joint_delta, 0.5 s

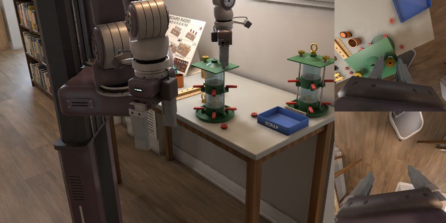R joints 58 -13 32 123 1 37 -38, 190 -394 331, 0 0 -100, 34 94 0, 94. L joints 31 9 30 121 0 20 156, 298 334 245, 0 0 -100, 13 -99 0, 35. Torso joints 811. Base. Camera 345 -1055 686, -18 89 -42, 98 17 -6

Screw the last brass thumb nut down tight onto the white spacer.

L499500499499499502501478 B500500500
